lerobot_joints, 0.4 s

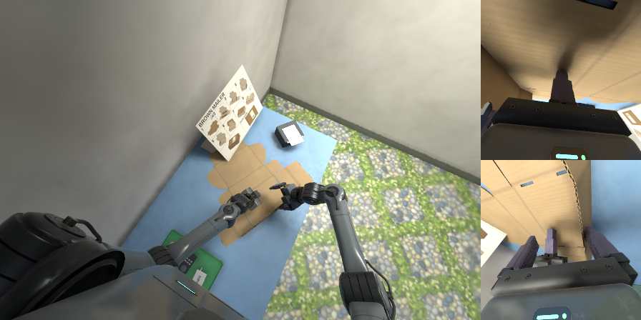R joints 31 14 -46 55 -68 -26 -53, 429 -56 891, -15 44 -88, -52 -79 -31, 94. L joints -11 -9 -16 74 4 -32 -18, 404 31 821, 50 -23 -83, 43 90 1, 0. Torso joints 665. Base. Camera 209 27 1772, 32 18 -93, 49 -87 0
{"right_j1.pos": 31.0, "right_j2.pos": 14.4, "right_j3.pos": -45.7, "right_j4.pos": 55.0, "right_j5.pos": -68.2, "right_j6.pos": -25.9, "right_j7.pos": -53.1, "right_grip.pos": 100, "left_j1.pos": -11.4, "left_j2.pos": -8.6, "left_j3.pos": -16.0, "left_j4.pos": 73.6, "left_j5.pos": 4.4, "left_j6.pos": -31.9, "left_j7.pos": -17.9, "left_grip.pos": 0, "t1.pos": 665.2, "forward.pos": 0.0, "left.pos": 0.0, "turn_left.pos": 0.0}

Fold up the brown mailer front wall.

{"right_j1.pos": 30.5, "right_j2.pos": 13.5, "right_j3.pos": -45.6, "right_j4.pos": 54.0, "right_j5.pos": -65.2, "right_j6.pos": -24.0, "right_j7.pos": -55.6, "right_grip.pos": 100, "left_j1.pos": -10.6, "left_j2.pos": -8.5, "left_j3.pos": -15.6, "left_j4.pos": 70.9, "left_j5.pos": 4.0, "left_j6.pos": -31.4, "left_j7.pos": -17.6, "left_grip.pos": 0, "t1.pos": 663.3, "forward.pos": 0.1, "left.pos": 0.1, "turn_left.pos": 0.0}
